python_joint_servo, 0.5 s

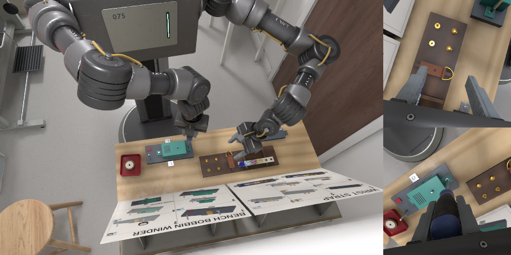R joints 107 -19 -115 96 -58 13 -132, 390 99 168, 0 0 -100, 38 92 0, 29. L joints 67 55 -82 108 -64 0 -130, 460 266 93, 2 -42 -91, -100 -3 -1, 60. Torso joints 771. Base. Camera 753 -26 1002, -41 15 -90, 24 97 5
right.servo_j([1.870, -0.337, -2.014, 1.681, -1.007, 0.222, -2.304])
right.gripper.move(0.029)
left.servo_j([1.167, 0.958, -1.426, 1.888, -1.115, -0.007, -2.268])
left.gripper.move(0.060)
torso.move(0.771)
base.move(0.000, 0.000, 0.000)

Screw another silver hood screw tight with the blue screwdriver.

right.servo_j([1.754, -0.296, -1.886, 1.655, -1.192, 0.145, -1.325])
right.gripper.move(0.001)
